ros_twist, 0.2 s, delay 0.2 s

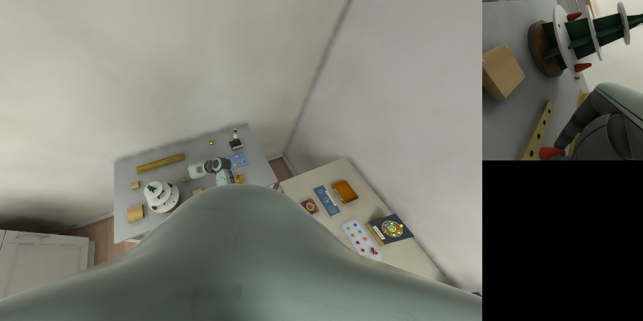R 511 249 863, 51 22 -83, -30 95 6, 0, tips 19 42 148, 22 68 150, 8 54 76, -14 51 68. Base. Camera 96 0 1718, 49 0 -87, -1 -100 0

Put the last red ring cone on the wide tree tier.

twist: {linear: {x: -0.099, y: 0.011, z: 0.050}, angular: {x: 0.16, y: -0.21, z: 0.61}}
gripper: {position: 0.000}
thumb: {thumb_x: 0.000, thumb_y: 0.000, thumb_z: 0.000}
index: {index_x: 0.000, index_y: 0.000, index_z: 0.000}
middle: {middle_x: 0.000, middle_y: 0.000, middle_z: 0.000}
ring: {ring_x: 0.000, ring_y: 0.000, ring_z: 0.000}
cmd_vel: {linear: {x: 0.000, y: 0.000}, angular: {z: 0.00}}
